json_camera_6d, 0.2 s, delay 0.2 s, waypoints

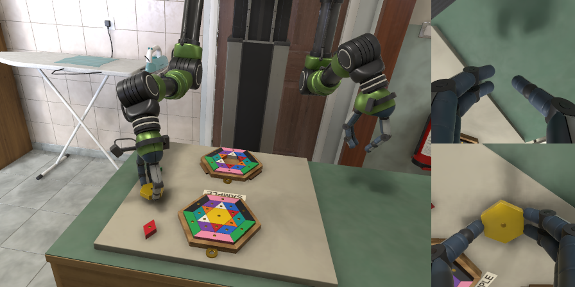R -157 108 718, -5 89 45, -46 -42 78, 47, tips 0 -32 145, 12 32 146, -12 32 147. L 387 1 773, -6 89 45, 71 35 -60, 21, tips 0 20 145, 12 -19 147, -12 -18 147. Base. Camera 1307, 5 -89 -45
{"right": {"position": [-0.157, 0.108, 0.718], "rotation": [-0.886, 0.166, -0.432, -0.460, -0.422, 0.781], "gripper": 0.047, "thumb": [0.000, -0.032, 0.145], "index": [0.012, 0.032, 0.146], "middle": [-0.012, 0.032, 0.147]}, "left": {"position": [0.387, 0.001, 0.773], "rotation": [0.697, -0.289, 0.656, 0.715, 0.354, -0.603], "gripper": 0.021, "thumb": [0.000, 0.020, 0.145], "index": [0.012, -0.019, 0.147], "middle": [-0.012, -0.018, 0.147]}, "base": [0.000, 0.000, 0.000]}

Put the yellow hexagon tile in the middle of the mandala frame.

{"right": {"position": [-0.146, 0.086, 0.719], "rotation": [-0.887, 0.167, -0.431, -0.460, -0.423, 0.781], "gripper": 0.033, "thumb": [0.000, -0.026, 0.145], "index": [0.012, 0.026, 0.145], "middle": [-0.012, 0.026, 0.146]}, "left": {"position": [0.387, 0.002, 0.772], "rotation": [0.697, -0.290, 0.656, 0.715, 0.354, -0.603], "gripper": 0.021, "thumb": [0.000, 0.019, 0.145], "index": [0.012, -0.018, 0.147], "middle": [-0.012, -0.018, 0.147]}, "base": [0.000, 0.000, 0.000]}
